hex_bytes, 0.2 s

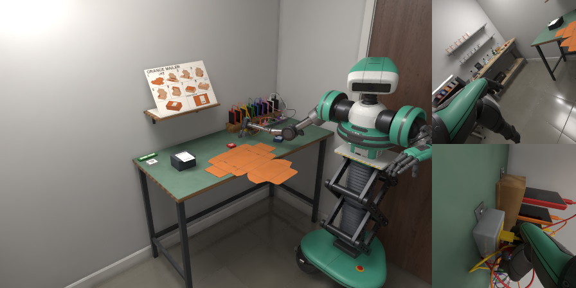R 239 870 2173, 69 50 52, -57 -7 82, 1, tips 14 36 105, 19 60 108, 7 45 63, -10 42 56, -22 41 51. L 701 634 1043, -27 96 -4, 95 27 14, 96, tips 15 12 123, 21 -106 124, 4 -106 125, -13 -107 122, -28 -104 102. Base. Camera 1763, -2 42 91, 100 4 0

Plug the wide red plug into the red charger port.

804807810800800800ED07DC6D78737C59338748007D985E8007F085180C7F184E800800800800800800000800800800800800800800800800800800800800800800800800800
